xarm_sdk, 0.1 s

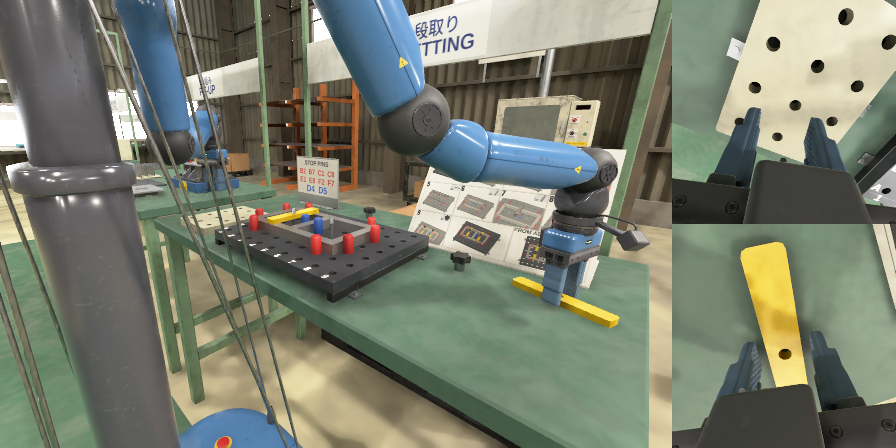R 472 -497 18, 0 0 -100, 95 -32 0, 46. L 297 464 124, 0 0 -100, 26 -97 0, 42. Base. Camera -187 -556 306, 69 66 -29, 69 -73 0
right.set_servo_cartesian([472.4, -497.2, 17.9, -179.9, 0.3, 71.2])
right.set_gripper_position(415)
left.set_servo_cartesian([296.6, 464.4, 124.1, 180.0, 0.2, 14.8])
left.set_gripper_position(377)
base.move(0.0, 0.0, 0.0)

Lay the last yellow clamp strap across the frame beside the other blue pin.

right.set_servo_cartesian([472.6, -497.2, 13.6, -179.9, 0.3, 71.2])
left.set_servo_cartesian([296.6, 464.5, 124.1, 180.0, 0.2, 14.8])
base.move(0.0, 0.1, 0.0)
